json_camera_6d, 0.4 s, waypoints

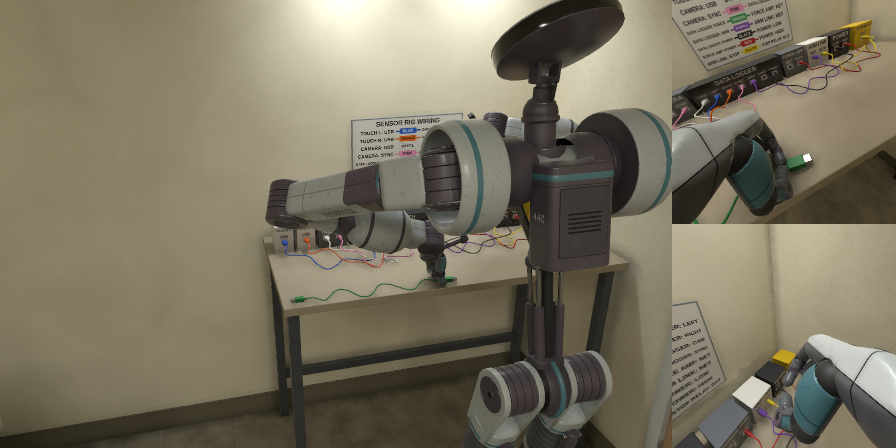R 543 -216 1902, -19 59 79, 87 -28 41, 4, tips 24 41 133, 26 76 135, 9 54 93. L 345 190 1765, 27 88 38, 13 36 -93, 0, tips 24 -46 134, 27 -67 136, 8 -54 92. Base. Camera 817, -2 -93 -36
{"right": {"position": [0.543, -0.216, 1.902], "rotation": [-0.458, -0.762, 0.457, 0.869, -0.276, 0.411], "gripper": 0.004, "thumb": [0.024, 0.041, 0.133], "index": [0.026, 0.076, 0.135], "middle": [0.009, 0.054, 0.093]}, "left": {"position": [0.345, 0.190, 1.765], "rotation": [0.954, -0.301, 0.014, 0.126, 0.355, -0.926], "gripper": 0.000, "thumb": [0.024, -0.046, 0.134], "index": [0.027, -0.067, 0.136], "middle": [0.008, -0.054, 0.092]}, "base": [0.000, 0.000, 0.000]}

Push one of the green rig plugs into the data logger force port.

{"right": {"position": [0.543, -0.216, 1.902], "rotation": [-0.459, -0.762, 0.457, 0.869, -0.276, 0.411], "gripper": 0.004, "thumb": [0.024, 0.041, 0.133], "index": [0.026, 0.076, 0.135], "middle": [0.009, 0.054, 0.092]}, "left": {"position": [0.345, 0.190, 1.765], "rotation": [0.954, -0.301, 0.014, 0.126, 0.355, -0.926], "gripper": 0.000, "thumb": [0.024, -0.050, 0.131], "index": [0.029, -0.062, 0.133], "middle": [0.009, -0.054, 0.086]}, "base": [0.000, 0.000, 0.000]}
